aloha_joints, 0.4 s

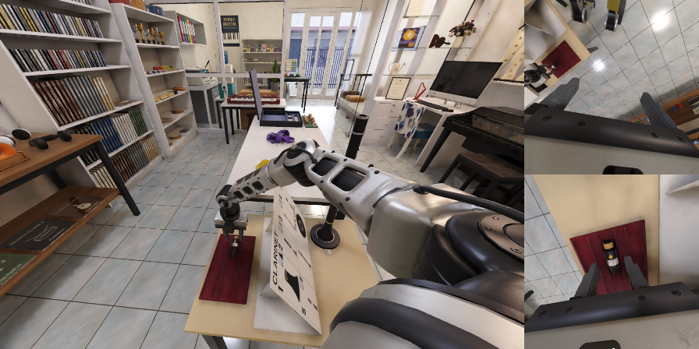R joints 79 26 -125 62 -79 51 78, 515 -223 69, 0 0 -100, -68 -73 0, 45. L joints 128 46 -90 111 125 -105 70, 335 170 529, 0 0 -100, 0 100 0, 110. Torso joints 384. Base. Camera 110 -53 655, 66 -50 -57, -60 -80 0
[2.227, 0.804, -1.568, 1.939, 2.182, -1.833, 1.219, 1.00, 1.385, 0.448, -2.174, 1.075, -1.378, 0.895, 1.357, 0.41, 0.384, 0.000, 0.000, 0.000]

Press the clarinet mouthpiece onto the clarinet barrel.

[2.228, 0.804, -1.568, 1.940, 2.182, -1.833, 1.220, 1.00, 1.311, 0.407, -2.160, 0.971, -1.367, 0.871, 1.302, 0.41, 0.384, 0.000, 0.000, 0.000]
